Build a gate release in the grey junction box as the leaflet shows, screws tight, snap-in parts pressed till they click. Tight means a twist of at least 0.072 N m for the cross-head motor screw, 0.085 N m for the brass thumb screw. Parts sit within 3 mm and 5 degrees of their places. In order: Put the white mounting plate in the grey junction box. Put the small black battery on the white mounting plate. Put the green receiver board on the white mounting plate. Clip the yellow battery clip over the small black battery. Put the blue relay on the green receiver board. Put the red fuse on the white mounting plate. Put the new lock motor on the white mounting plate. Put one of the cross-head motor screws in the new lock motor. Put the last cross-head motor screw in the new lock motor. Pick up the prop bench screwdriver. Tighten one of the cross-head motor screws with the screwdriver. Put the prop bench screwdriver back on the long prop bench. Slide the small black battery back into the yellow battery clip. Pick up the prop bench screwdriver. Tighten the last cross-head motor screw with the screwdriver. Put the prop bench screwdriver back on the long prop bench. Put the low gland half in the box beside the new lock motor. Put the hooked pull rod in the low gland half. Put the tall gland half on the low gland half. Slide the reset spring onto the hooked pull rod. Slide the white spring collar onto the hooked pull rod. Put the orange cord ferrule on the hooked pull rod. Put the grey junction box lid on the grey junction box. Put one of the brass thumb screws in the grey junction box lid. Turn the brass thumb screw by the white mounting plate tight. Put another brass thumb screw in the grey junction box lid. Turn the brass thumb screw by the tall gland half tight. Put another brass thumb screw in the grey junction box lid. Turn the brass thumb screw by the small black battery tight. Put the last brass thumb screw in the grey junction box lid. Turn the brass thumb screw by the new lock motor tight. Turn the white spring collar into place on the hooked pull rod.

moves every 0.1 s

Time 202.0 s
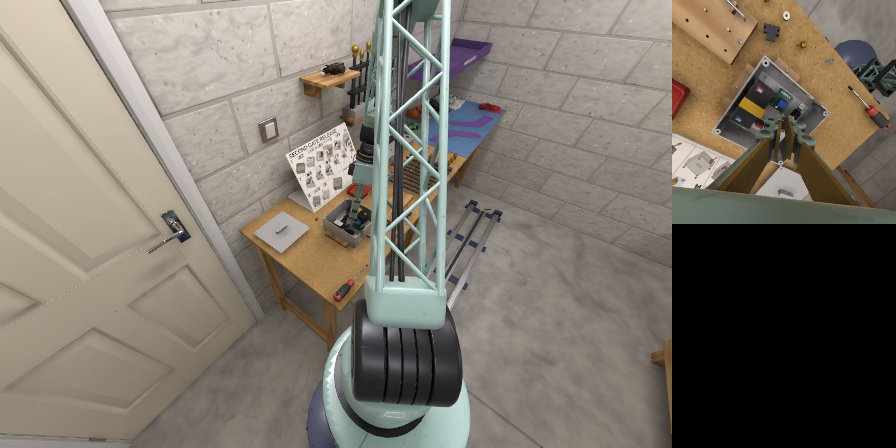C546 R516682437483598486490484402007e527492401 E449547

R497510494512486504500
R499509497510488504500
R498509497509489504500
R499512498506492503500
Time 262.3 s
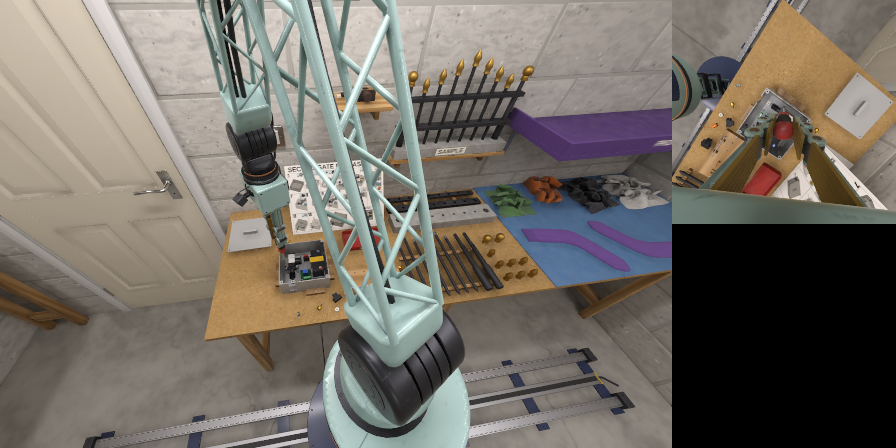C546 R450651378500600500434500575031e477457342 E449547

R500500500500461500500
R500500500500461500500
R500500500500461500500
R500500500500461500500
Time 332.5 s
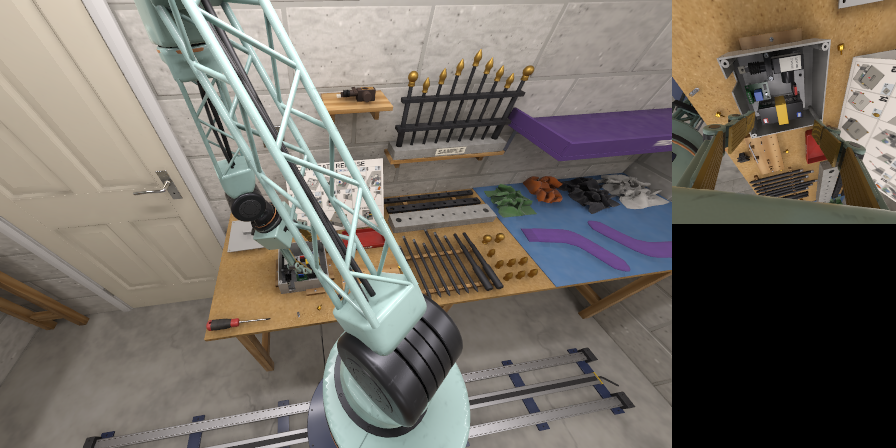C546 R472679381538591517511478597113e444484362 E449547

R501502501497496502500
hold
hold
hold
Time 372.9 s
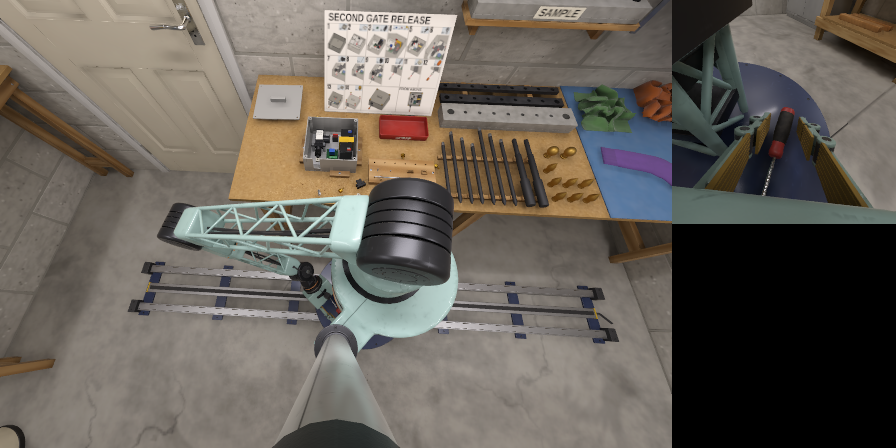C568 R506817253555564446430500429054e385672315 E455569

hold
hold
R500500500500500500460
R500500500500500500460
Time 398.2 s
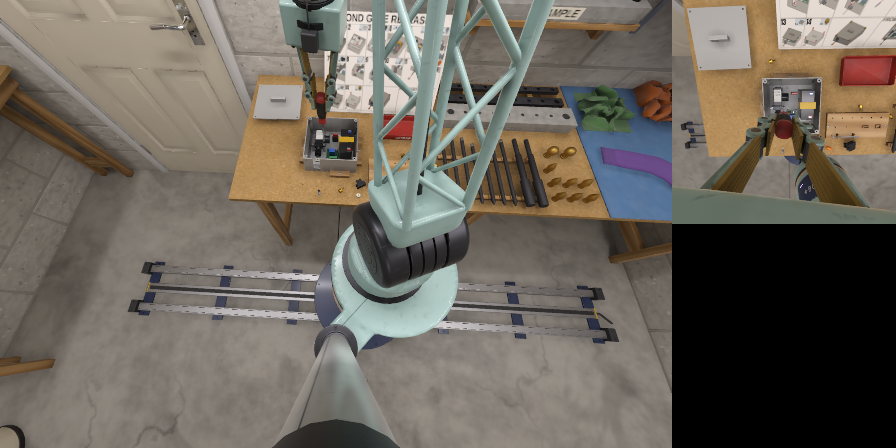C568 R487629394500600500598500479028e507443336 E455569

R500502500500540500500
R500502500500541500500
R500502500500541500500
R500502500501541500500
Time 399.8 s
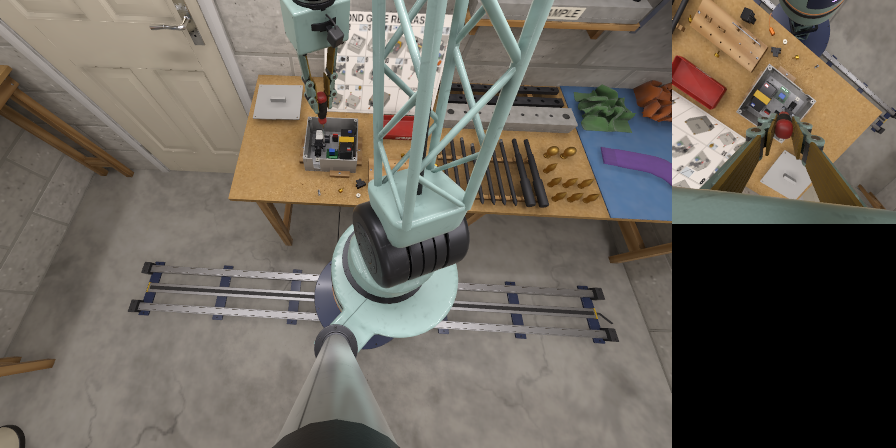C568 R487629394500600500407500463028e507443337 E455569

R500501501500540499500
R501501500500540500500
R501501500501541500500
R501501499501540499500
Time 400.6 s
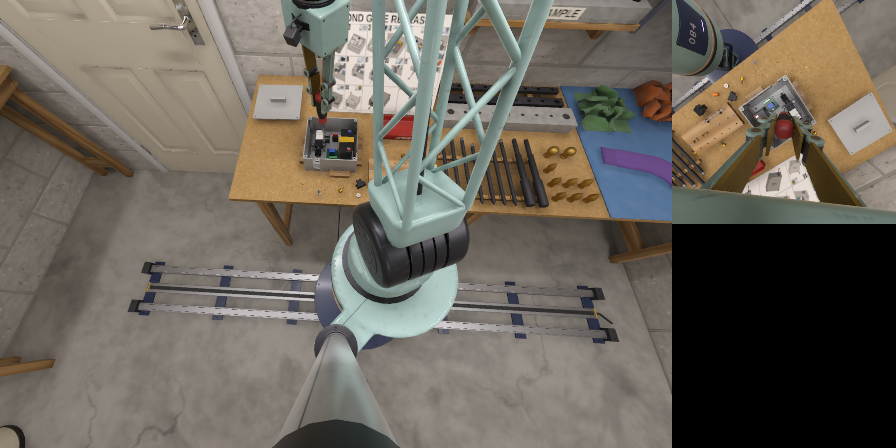C568 R487629394500600500435500576028e507443336 E455569

R500501499500540500500
R500501500499540500500
R500501500499540500500
R500501500500540500500
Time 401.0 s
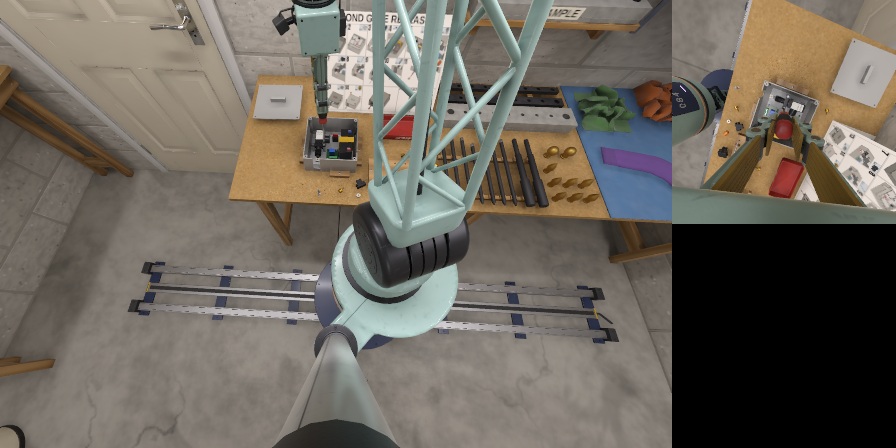C568 R487629394500600500484500599028e507443337 E455569

R500501499500540500500
R500501500500540500500
R500501500500540501500
R500501500500540501500
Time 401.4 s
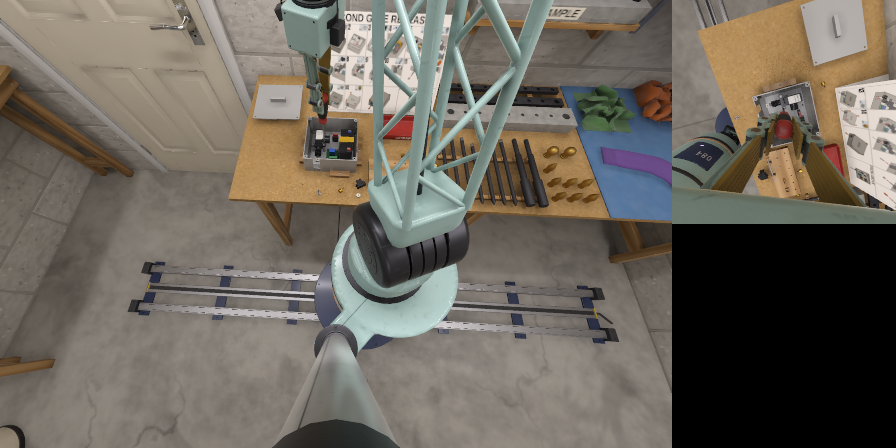C568 R487629394500600500551500586028e507443337 E455569

R500501500500540500500
R500501500500535500500
R500501500500520500500
hold
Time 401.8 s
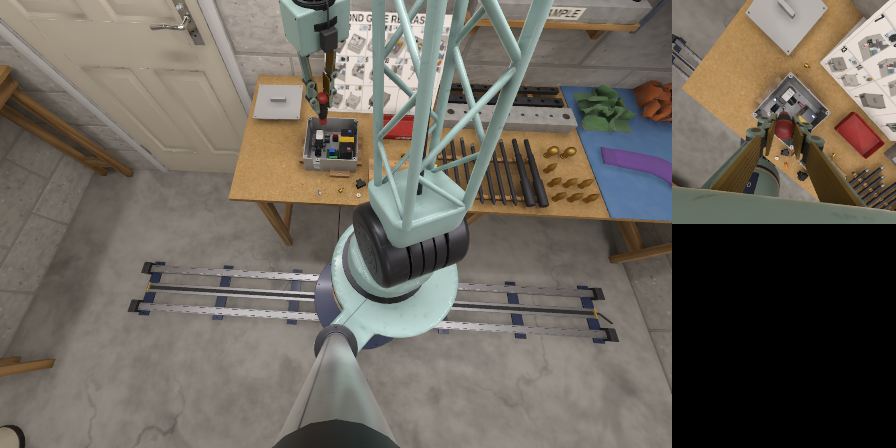C568 R487629394500600500584500553028e507443337 E455569

hold
hold
R500501499500496500500
R500501500500492500500
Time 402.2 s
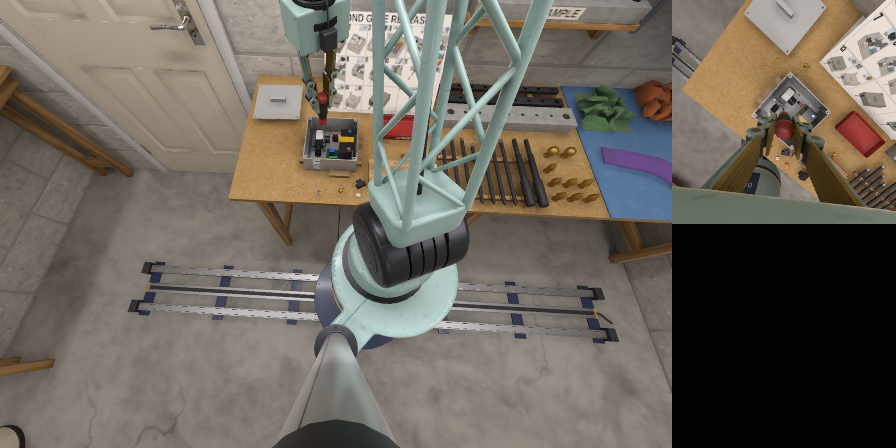C568 R487629394500600500584500554028e507443337 E455569

R500499500500494500500
R500498500
R500497500
R500498500500497500500
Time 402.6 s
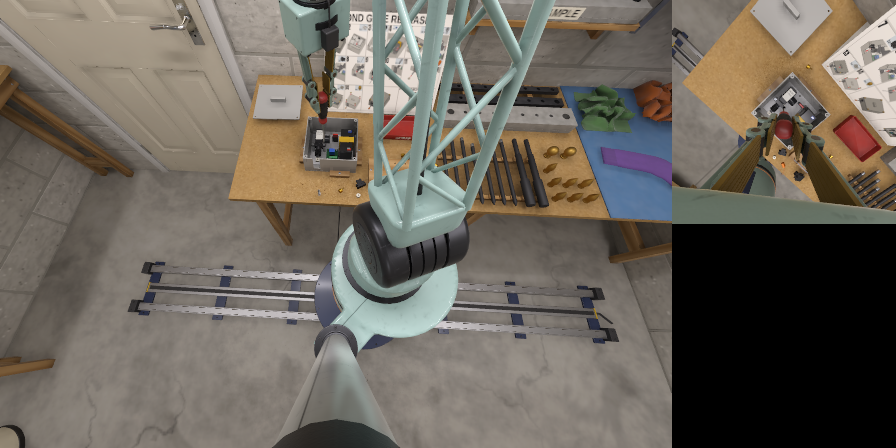C568 R487628394500600500582500558028e507443336 E455569

R500500500500483500500
R500500500500468500500
R500500500500462500500
R500499500500462500500
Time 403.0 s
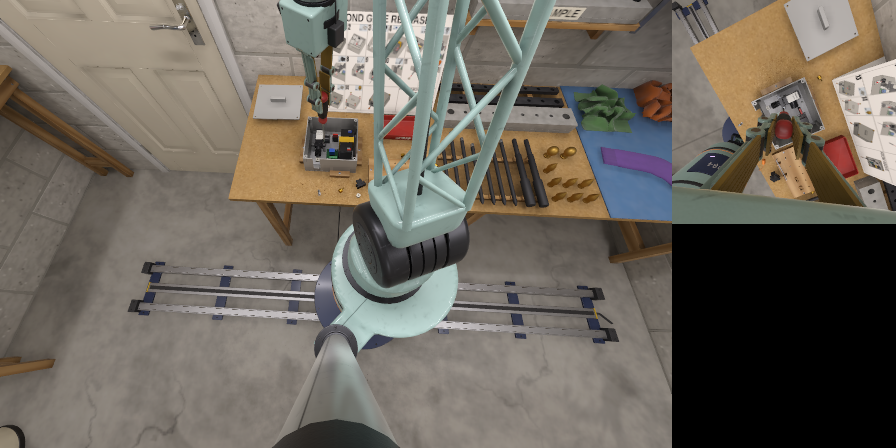C568 R487628394500600500552500585028e507443336 E455569

R500500500500462500500
R500500500500461500500
R500500500500461500500
R500500500500462500500
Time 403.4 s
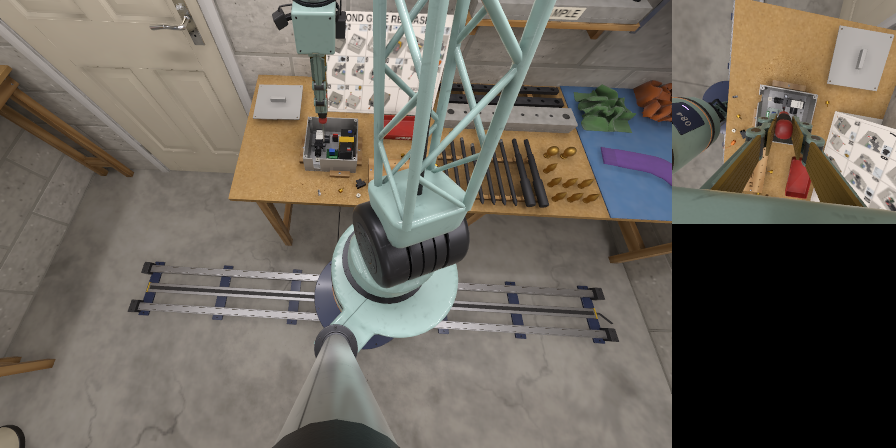C568 R487628394500600500495500600028e507443336 E455569

R500500500500462499500
R500500500500461499500
R500499500500460500500
R500499500499460500500
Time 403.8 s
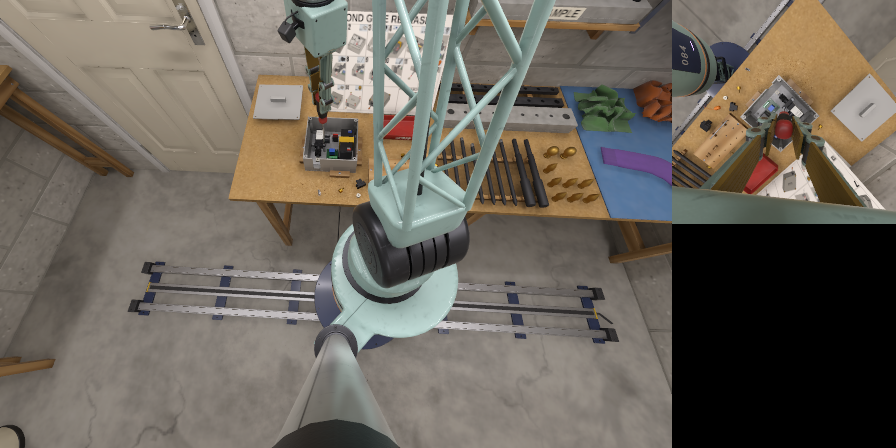C568 R487628394500600500439500579028e507443336 E455569

R500500500499460500500
R500500501500459500500
R500500500500459500500
R500500500500460500500
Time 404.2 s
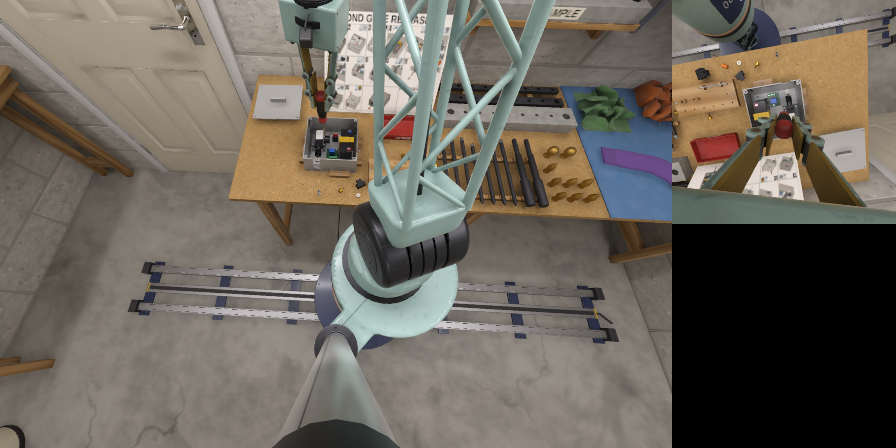C568 R487628394500600500404500528028e507443336 E455569

R500500500500461500500
R500500500500461500500
R500500500501462500500
R500500500500462500500
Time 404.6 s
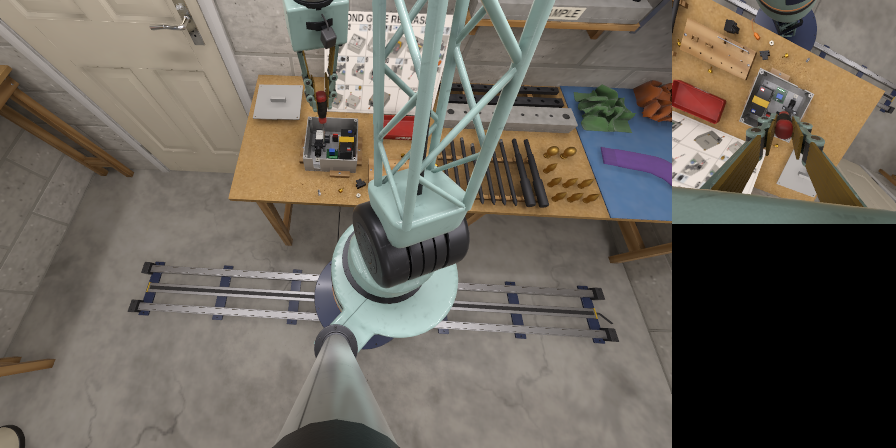C568 R487628394500600500403500476028e507443336 E455569

R500499500500461499500
R500500500500461499500
R500500500500461500500
R500500500500461500500
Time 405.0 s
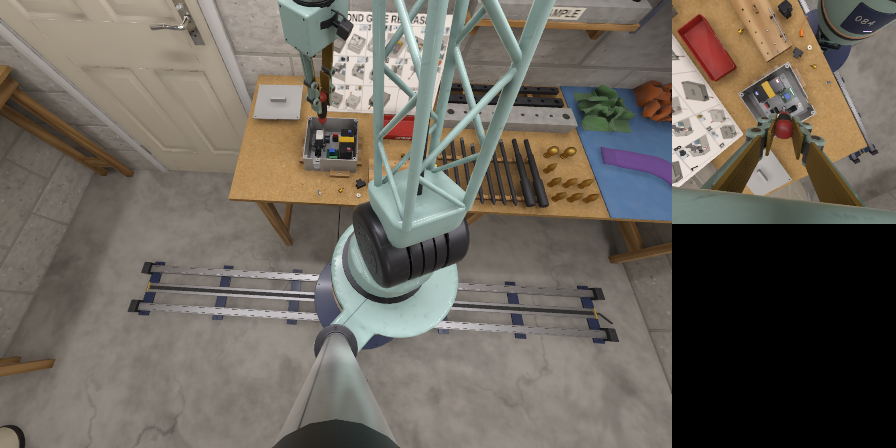C568 R487628394500600500439500421028e507443336 E455569

R500500500500461500500
R500500500500461499500
R500500500500461500500
R500500500500461500500
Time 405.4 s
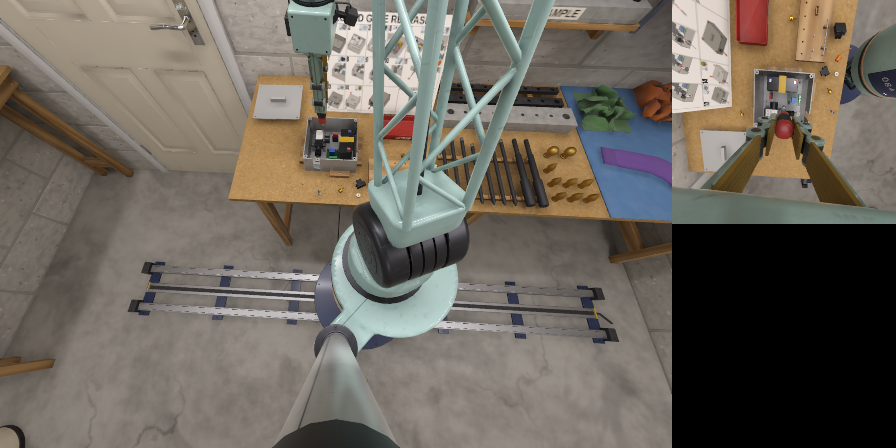C568 R487628394500600500495500400028e507443336 E455569

R501499500500461500500
R500499500500461500500
R500500500500462500500
R500500500500474500500
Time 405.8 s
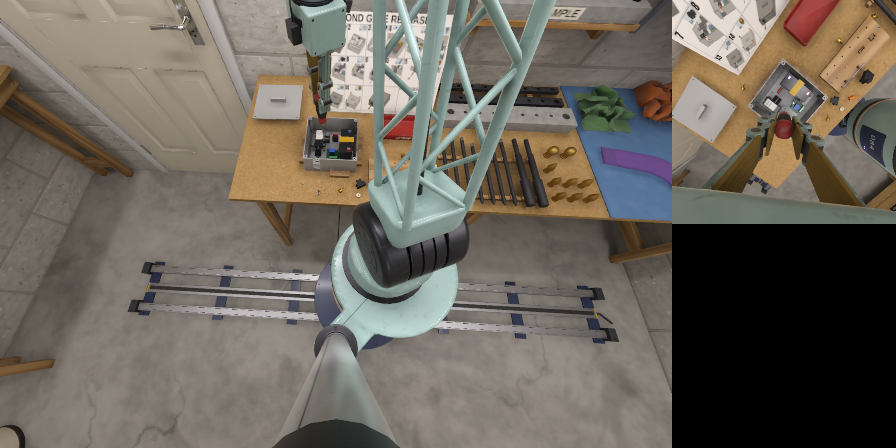C568 R487628394500600500546500411028e507443336 E455569

R500500500500489500500
R500501500
R500504500
R500504500500512500500
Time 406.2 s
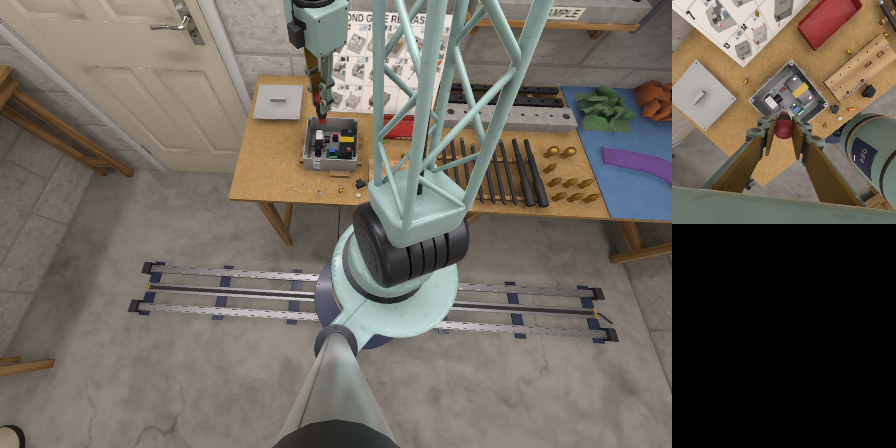C568 R487629394500600500560500420028e507443337 E455569

R500502500500528500500
R500502500500538500500
R500502500500540500500
R500502500501540500500
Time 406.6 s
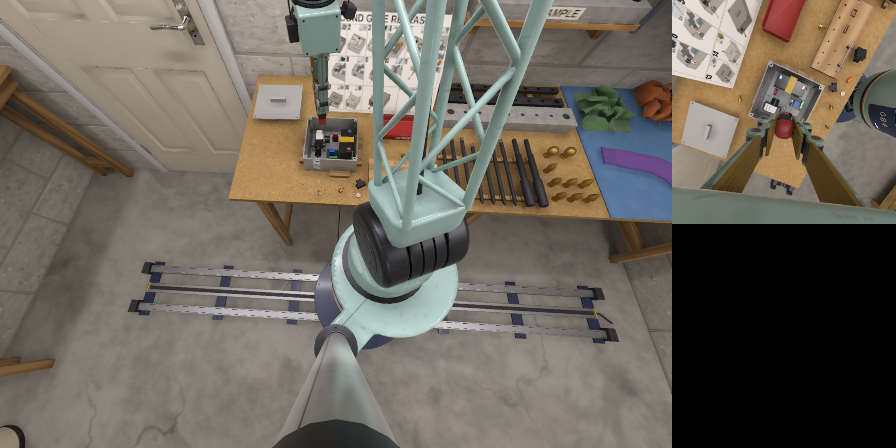C568 R487629394500600500514500401028e507443337 E455569

R500502500501541500500
R500502500500541500500
R500502500500540500500
R500502500501540500500
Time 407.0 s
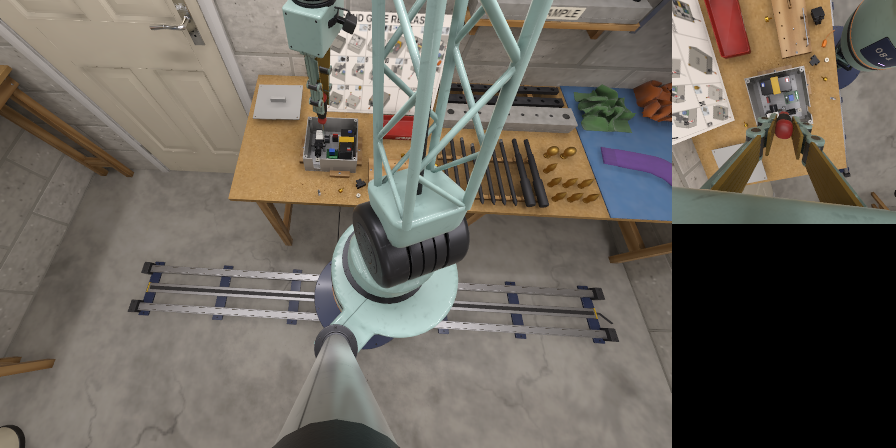C568 R487629394500600500454500411028e507443337 E455569

R500502500501540500500
R500502501500540500500
R500502501500540500500
R500502500501541500500
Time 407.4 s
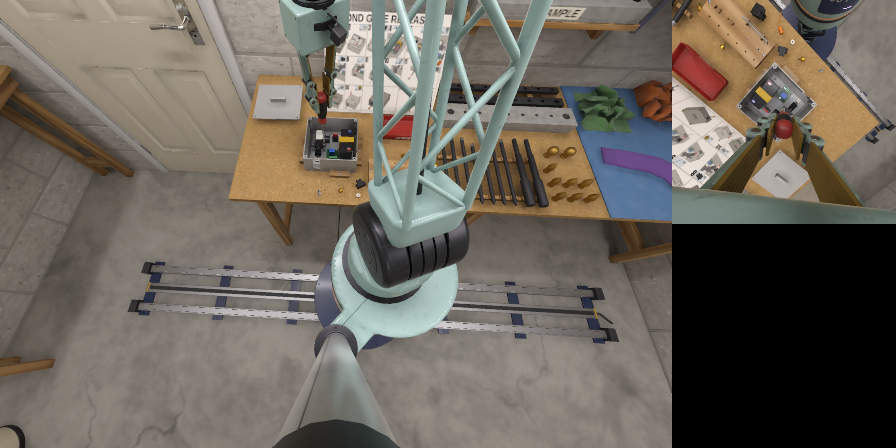C568 R487629394500600500416500446028e507443337 E455569

R500502500501541500500
R501502500500540500500
R501502500500540500500
R500502499500540500500
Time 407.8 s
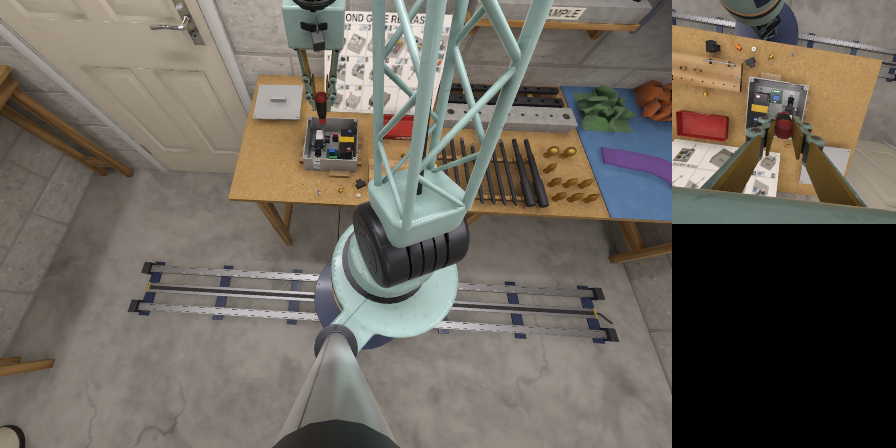C568 R487629394500600500401500512028e507443337 E455569

R500502499500540500500
R500502500500540500500
R500502500500541500500
R500502500500541500500
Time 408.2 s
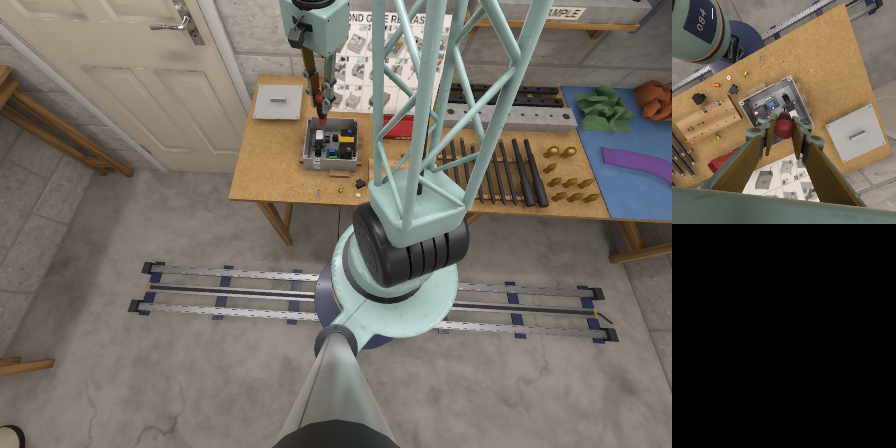C568 R487629394500600500426500567028e507443337 E455569

R500502500500540500500
R500502499500540501500
R500502499500540501500
R500502500500540500500
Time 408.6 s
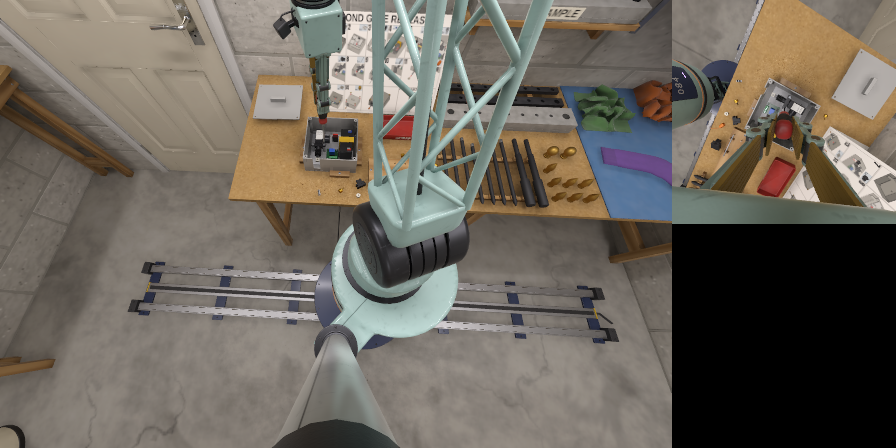C568 R487629394500600500478500598028e507443337 E455569

R500502500500540500500
R500502500500540501500
R500502499500541501500
R500502500500540500500
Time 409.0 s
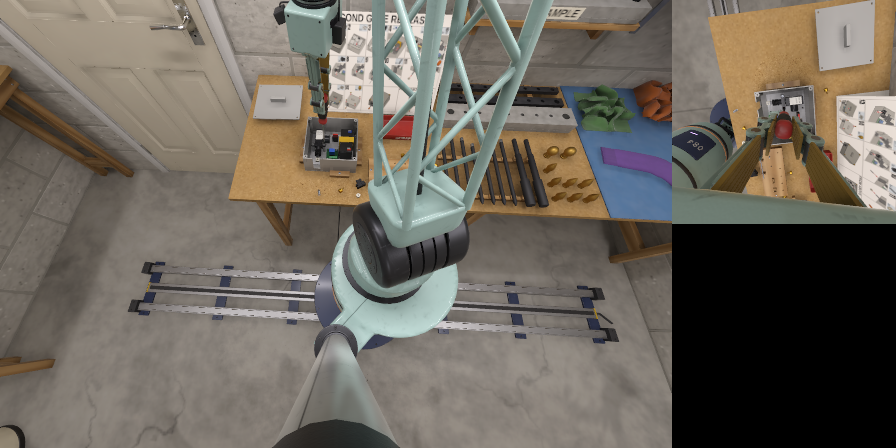C568 R487629394500600500538500592028e507443337 E455569

R500502500500540500500
R500502500500540500500
R500502500500535500500
R500502500500521500500
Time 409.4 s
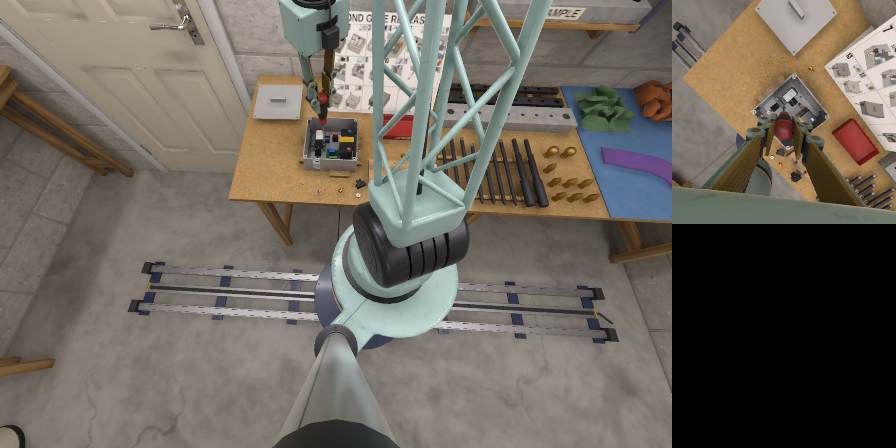C568 R487629394500600500582500557028e507443337 E455569

hold
hold
hold
R500502500500496500500
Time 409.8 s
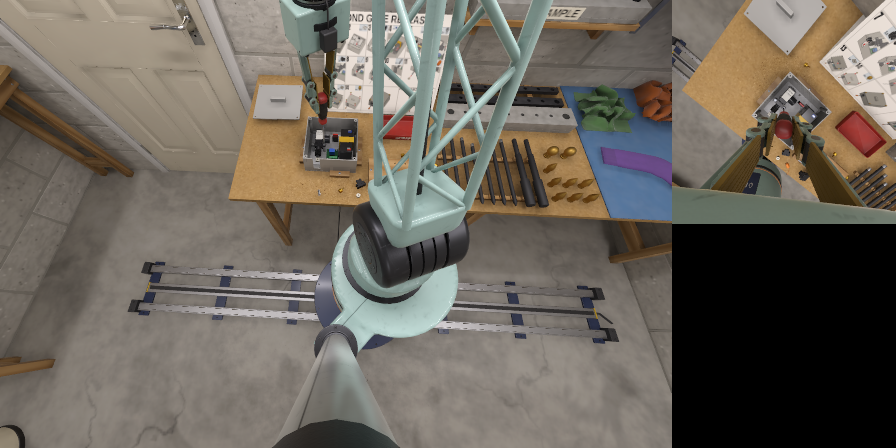C568 R487629394500600500585500552028e507443337 E455569

R500502500500493500500
R500500500500495500500
R500498499
R500497499
